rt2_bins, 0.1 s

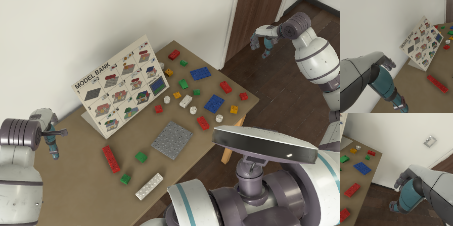R 791 -383 193, 0 0 -100, 97 25 -1, 47, tips 22 24 153, 30 91 155, 6 91 154. L 498 552 332, 0 1 -100, -100 0 0, 119, tips 22 14 152, 30 -130 154, 6 -130 154. Base. Camera -93 308 1240, 53 -15 -84, -28 -96 0

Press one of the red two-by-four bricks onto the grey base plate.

0 140 145 122 128 128 132 166 128 124 129 128 131 129 128 129 129 128 128 128 128 128 128 0 128 128 128 128 128 128 128 128 128 128 128 128
